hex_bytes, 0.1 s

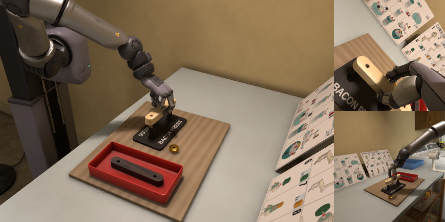R -4 467 729, 0 100 0, 87 0 -50, 21, tips 14 22 104, 20 56 106, 5 55 105, -8 36 47. Base. Camera 559, 1 54 84, 100 -3 0

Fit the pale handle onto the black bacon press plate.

7FC7FF824800800800EB6800800800800800800800800800800800800800800800
